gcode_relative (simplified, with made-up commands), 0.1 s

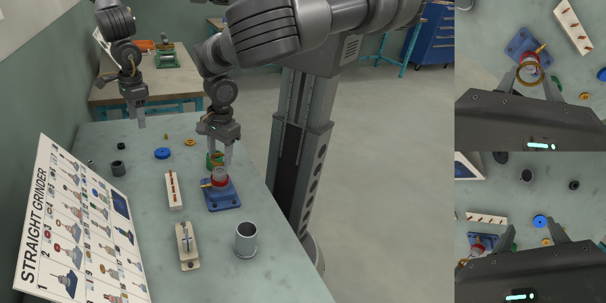R 420 -301 182, 0 0 -100, -18 -98 0, 65. L 341 -9 139, 0 0 -100, 0 -100 0, 53. Base. Camera 822 460 607, -61 -56 -55, -68 73 2

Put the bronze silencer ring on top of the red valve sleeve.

T2 G91 G1 X0.1 Y-0.2 Z-9.1 A0.0 B0.0 C0.0 S49.0
